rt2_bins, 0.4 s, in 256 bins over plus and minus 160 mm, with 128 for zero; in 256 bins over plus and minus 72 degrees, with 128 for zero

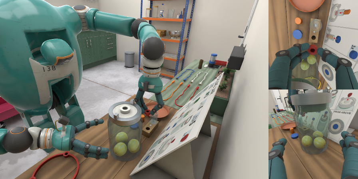R 446 -70 848, 63 75 -18, 77 -64 0, 126, tips 0 -75 145, 12 74 147, -12 74 147. L 529 104 889, 0 0 -100, 100 5 0, 18, tips 0 18 145, 12 -17 146, -12 -17 147. Base. Camera 740 -313 1221, -49 74 -47, 83 56 2

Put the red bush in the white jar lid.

0 128 128 128 128 128 128 0 128 128 128 128 128 128 128 128 128 120 105 197 128 128 128 249 128 128 128 128 128 128 128 128 128 128 128 128
